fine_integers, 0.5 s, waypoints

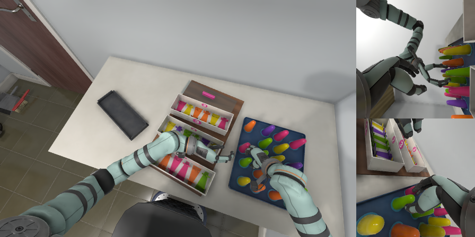R 436 -233 85, 0 0 -100, 90 43 0, 35, tips 13 16 105, 18 64 106, 4 64 105. L 417 -122 166, 54 -74 -40, 55 67 -49, 34, tips 13 -16 105, 18 -63 105, 4 -62 105. Base. Camera 237 -29 760, 39 17 -91, 31 -95 -5
43605,-23319,8532,16746,26579,-47,3513,1287,1598,10486,1776,6360,10551,352,6383,10531,41721,-12238,16629,3935,20827,-9495,3364,1281,-1633,10461,1766,-6268,10541,358,-6246,10503,0,0,0

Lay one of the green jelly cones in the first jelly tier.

43604,-23243,6987,16819,26521,-38,2164,1299,2541,10345,1772,5503,10500,357,5823,10479,41734,-12235,16646,3933,20833,-9422,3317,1295,-1600,10465,1767,-6375,10559,356,-6121,10481,-24,-61,0
